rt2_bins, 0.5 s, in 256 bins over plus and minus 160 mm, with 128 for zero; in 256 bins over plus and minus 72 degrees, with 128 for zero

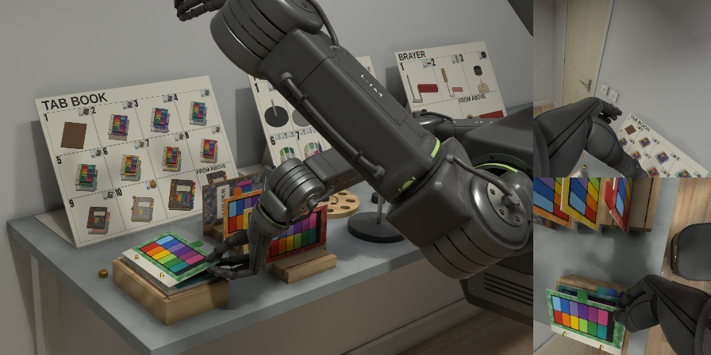R 546 119 79, 71 60 -37, -15 -38 -91, 0, tips 13 36 103, 18 44 105, 3 43 105, -10 39 102, -23 40 92. L 628 48 490, 66 -54 -53, -63 -77 0, 81, tips 13 10 103, 18 -89 104, 3 -90 105, -11 -90 102, -24 -88 86. Base. Camera -226 922 643, 60 -72 -35, -76 -65 4

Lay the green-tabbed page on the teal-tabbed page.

0 128 128 128 127 128 128 255 128 128 128 128 128 128 128 128 128 128 128 128 128 128 128 128 128 128 128 128 128 0 128 128 128 128 128 128 128 128 128 128 128 128 128 128 128 128 128 128
